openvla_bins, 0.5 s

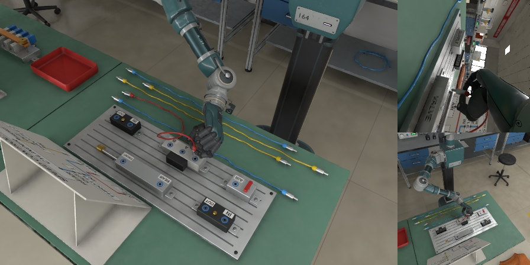R -20 53 887, -74 67 3, 52 60 -62, 3, tips 18 34 106, 19 57 107, 7 45 62, -10 43 56, -22 42 51. Base. Camera 782, 3 -66 -75

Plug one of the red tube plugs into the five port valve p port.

128 134 135 128 128 128 0 128 128 128 128 128 128 128 128 128 128 128 128 128 128 128 128 128 128
